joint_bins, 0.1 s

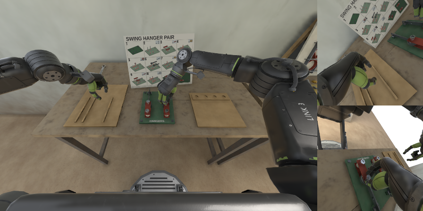R joints 97 22 -104 71 139 -78 -90, 474 -42 52, -1 2 -100, -63 77 2, 12, tips 15 35 124, 23 60 125, 7 62 126, -10 41 60, -21 40 54. L joints 126 68 -121 120 79 -56 40, 466 267 113, 0 0 -100, -97 26 0, 22, tips 15 -21 124, 15 -72 125, 7 -44 74, -10 -40 66, -21 -39 59. Torso joints 328. Base. Head 0 50. Camera 100 1 463, 64 0 -77, 0 -100 0

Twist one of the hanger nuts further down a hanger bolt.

136 138 117 149 124 161 162 0 128 128 128 128 128 128 127 127 128 128 129 127 128 128 128 127 128 128 128 127 129 128 56 128 128 128 128 128 128 128 128 128 128 128 128 128 128 128 129 128 128 128 128 128
